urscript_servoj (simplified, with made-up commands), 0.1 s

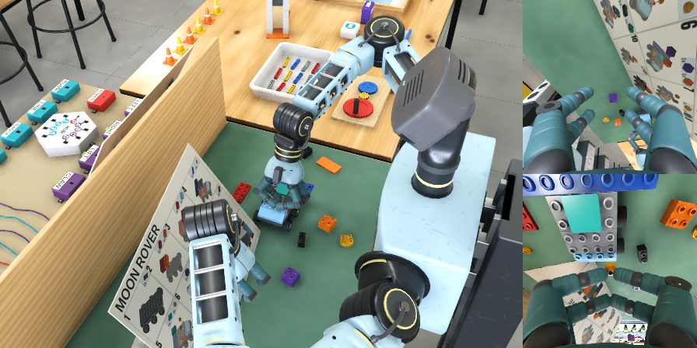R joints 108 55 -112 129 -81 59 74, 371 -95 984, 3 34 -94, -100 6 -1, 5, tips 19 -10 109, 19 11 110, -19 6 108, -19 -6 108. L joints 123 70 -104 131 -59 86 41, 331 184 1094, -8 -25 -97, 95 -32 1, 43, tips 19 30 131, 19 -29 131, -19 -30 131, -19 30 131. Torso joints 718. Base. Camera 39 718 1973, 29 -64 -71, -92 -39 -3
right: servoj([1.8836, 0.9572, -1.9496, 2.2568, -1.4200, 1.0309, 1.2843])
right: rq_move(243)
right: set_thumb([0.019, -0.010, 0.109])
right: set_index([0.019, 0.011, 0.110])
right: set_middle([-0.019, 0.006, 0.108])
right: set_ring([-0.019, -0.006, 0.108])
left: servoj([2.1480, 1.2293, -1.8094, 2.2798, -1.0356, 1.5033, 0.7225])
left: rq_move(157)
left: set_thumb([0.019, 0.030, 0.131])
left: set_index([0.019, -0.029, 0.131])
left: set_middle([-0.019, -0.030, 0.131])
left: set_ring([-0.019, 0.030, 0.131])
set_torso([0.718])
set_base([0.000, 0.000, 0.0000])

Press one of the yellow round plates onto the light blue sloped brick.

right: servoj([1.8604, 0.9490, -1.9577, 2.2525, -1.4305, 1.0145, 1.2687])
right: rq_move(255)
right: set_thumb([0.019, -0.006, 0.107])
right: set_index([0.019, 0.004, 0.105])
right: set_middle([-0.019, 0.003, 0.106])
right: set_ring([-0.019, -0.003, 0.105])
left: servoj([2.1483, 1.2305, -1.8091, 2.2807, -1.0355, 1.5032, 0.7225])
left: rq_move(156)
left: set_middle([-0.019, -0.029, 0.131])
left: set_ring([-0.019, 0.031, 0.131])
